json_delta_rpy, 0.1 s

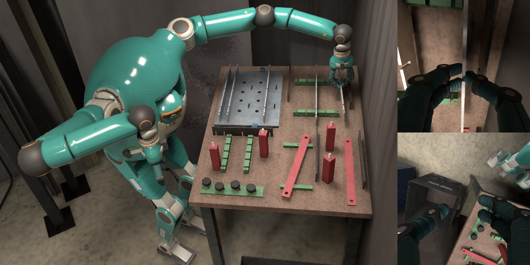R 310 -322 258, 0 0 -100, -68 73 0, 39, tips 0 -29 146, 12 27 147, -12 27 147. L 623 482 83, 5 1 -100, 94 34 5, 0, tips 0 8 145, 12 -7 146, -12 -7 146. Base. Camera 977 -945 1267, -44 57 -69, 86 50 -14

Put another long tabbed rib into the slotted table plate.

{"left": {"position": {"x": -0.2, "y": -0.3, "z": 0.8}}}
